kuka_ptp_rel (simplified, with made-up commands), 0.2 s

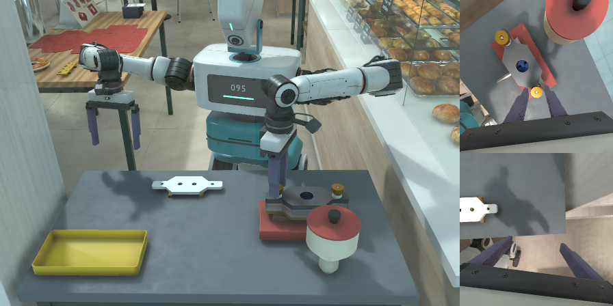R joints 146 80 -121 127 -73 98 -138, 343 -340 94, 14 1 -99, 8 -100 0, 128. L joints 123 38 -108 90 -64 94 -48, 477 201 125, 0 0 -100, 99 -12 0, 42. Torso joints 194. Base. Camera 1384 386 788, -81 -27 -52, -31 95 -3

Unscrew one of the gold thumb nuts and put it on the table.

L: PTP_REL {A1 -0.19, A2 0.12, A3 -0.08, A4 0.25, A5 -0.16, A6 -0.25, A7 0.09}
